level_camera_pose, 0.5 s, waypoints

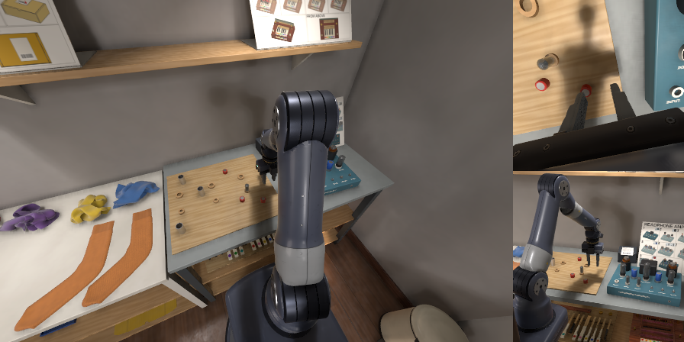R 56 599 528, 0 100 0, 91 0 41, 38. Base. Camera 1567, 0 72 70, 100 0 0
R514650382500600500591500541038 B500500500

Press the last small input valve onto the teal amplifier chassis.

R489655387500600500590500543038
